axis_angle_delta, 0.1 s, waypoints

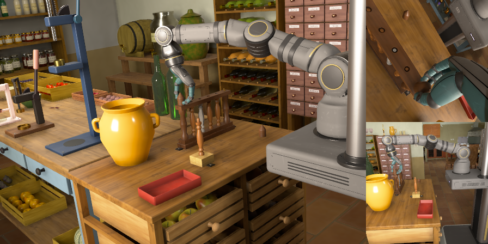R 577 111 175, 38 9 -92, -90 -22 -39, 21, tips 13 22 104, 18 55 105, 4 57 105. Base. Camera -444 978 506, 73 -62 -30, -66 -74 -10

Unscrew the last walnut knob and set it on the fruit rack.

position: -0.1 0.2 0.1; rotation: -0.08 -0.60 -0.80 0.7; gripper: 0.6; thumb: -0.2 1.3 -0.4; index: -0.1 -0.9 -0.3; middle: 0.0 -0.6 -0.1
base: 0.0 0.0 0.0
